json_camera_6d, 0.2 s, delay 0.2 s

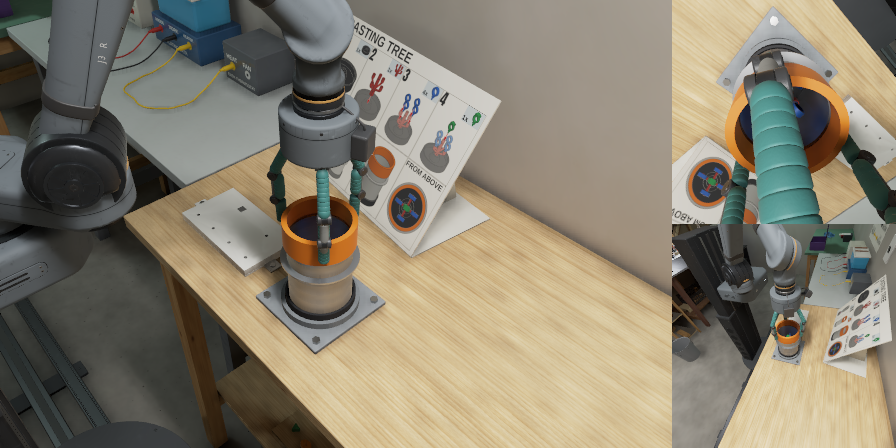R -23 6 848, -1 75 66, -81 38 -45, 107. Base. Camera 1575, 1 -75 -66
{"arm": {"position": [-0.023, 0.006, 0.848], "rotation": [0.588, 0.538, -0.604, -0.809, 0.381, -0.448], "gripper": 0.107}, "base": [0.000, 0.000, 0.000]}

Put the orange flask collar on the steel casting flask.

{"arm": {"position": [-0.023, 0.009, 0.851], "rotation": [0.588, 0.537, -0.604, -0.809, 0.382, -0.447], "gripper": 0.098}, "base": [0.000, 0.000, 0.000]}
